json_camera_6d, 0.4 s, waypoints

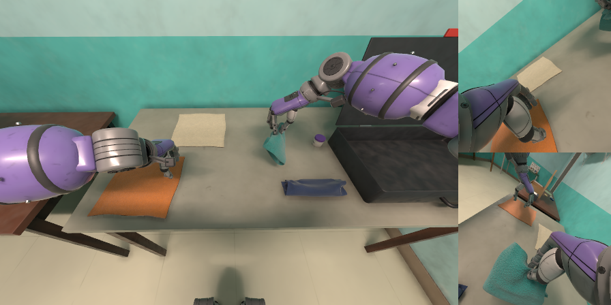R 169 -78 535, 0 66 75, -99 -12 11, 2, tips 15 34 125, 20 51 126, 2 51 127, -13 47 122. L -180 44 487, 0 65 76, 0 76 -65, 50, tips 15 -15 124, 21 -79 125, 4 -79 125, -13 -80 122. Base. Head 0 49. Camera 519, 0 -66 -75
{"right": {"position": [0.169, -0.078, 0.535], "rotation": [-0.166, 0.743, -0.648, -0.986, -0.123, 0.111], "gripper": 0.002, "thumb": [0.015, 0.034, 0.125], "index": [0.020, 0.051, 0.126], "middle": [0.002, 0.051, 0.127], "ring": [-0.013, 0.047, 0.122]}, "left": {"position": [-0.180, 0.044, 0.487], "rotation": [1.000, 0.001, 0.000, 0.000, 0.759, -0.651], "gripper": 0.050, "thumb": [0.015, -0.015, 0.124], "index": [0.021, -0.079, 0.125], "middle": [0.004, -0.079, 0.125], "ring": [-0.013, -0.080, 0.122]}, "base": [0.000, 0.000, 0.000], "head": [0.001, 0.852]}

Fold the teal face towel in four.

{"right": {"position": [0.132, -0.106, 0.507], "rotation": [-0.158, 0.744, -0.649, -0.987, -0.117, 0.106], "gripper": 0.000, "thumb": [0.018, 0.067, 0.111], "index": [0.019, 0.032, 0.117], "middle": [0.004, 0.041, 0.120], "ring": [-0.013, 0.047, 0.122]}, "left": {"position": [-0.180, 0.045, 0.487], "rotation": [1.000, 0.001, 0.000, 0.000, 0.759, -0.651], "gripper": 0.050, "thumb": [0.015, -0.014, 0.124], "index": [0.021, -0.079, 0.125], "middle": [0.004, -0.079, 0.125], "ring": [-0.013, -0.080, 0.122]}, "base": [0.000, -0.001, 0.000], "head": [0.002, 0.851]}
